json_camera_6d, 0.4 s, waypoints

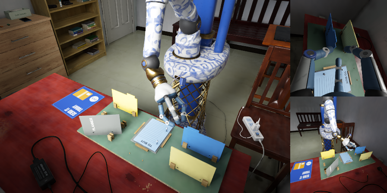R 119 89 682, 39 88 -26, -88 28 -38, 33, tips 0 -24 146, 21 12 146, -22 12 146. Base. Camera 1377, -2 -79 -61
{"arm": {"position": [0.119, 0.089, 0.682], "rotation": [0.265, -0.374, -0.889, -0.882, 0.279, -0.380], "gripper": 0.033, "thumb": [0.000, -0.024, 0.146], "index": [0.021, 0.012, 0.146], "middle": [-0.022, 0.012, 0.146]}, "base": [0.000, 0.000, 0.000]}

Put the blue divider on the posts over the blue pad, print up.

{"arm": {"position": [0.122, 0.091, 0.676], "rotation": [0.528, -0.397, -0.750, -0.734, 0.232, -0.639], "gripper": 0.034, "thumb": [0.000, -0.025, 0.146], "index": [0.021, 0.012, 0.146], "middle": [-0.022, 0.013, 0.146]}, "base": [0.000, 0.000, 0.000]}
